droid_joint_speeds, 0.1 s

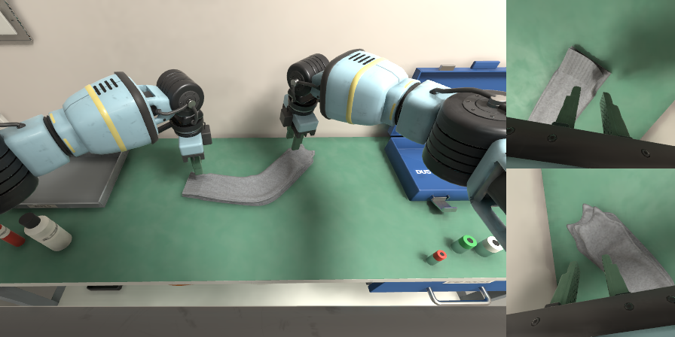R joints 101 10 -99 48 -90 74 -66, 641 -112 914, 9 3 -100, -96 -26 -9, 33. L joints 92 25 -82 77 -103 89 -25, 550 142 915, -1 1 -100, 98 22 -1, 30. Torso joints 476. Base. Head 0 50. Camera 141 0 1392, 64 0 -77, 0 -100 0

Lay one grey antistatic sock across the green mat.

[0.03, 0.24, 0.15, 0.20, 0.14, -0.04, 0.62, 0.66, 0.18, 0.13, 0.02, 0.13, 0.19, 0.16, -1.12, 0.70, 0.000, 0.000, 0.000, 0.00, 0.00, 0.00]
